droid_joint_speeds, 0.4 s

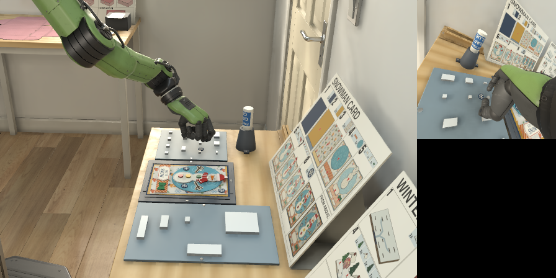R joints -15 41 74 -72 112, 258 -580 25, 1 -9 -100, -26 -96 8, 11, tips 18 29 106, 17 65 108, 6 43 74, -10 40 66. Torso joints 854. Base. Camera -914 -907 645, 87 22 -45, 25 -97 2

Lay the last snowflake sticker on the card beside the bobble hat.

[0.21, -0.09, -0.40, 0.18, -0.16, 0.89, 0.000, 0.000, 0.000, 0.000, 0.000, 0.000, 0.000, 0.000, 0.000, 0.000, 0.000, 0.000, 0.000, 0.000, 0.000, 0.000]
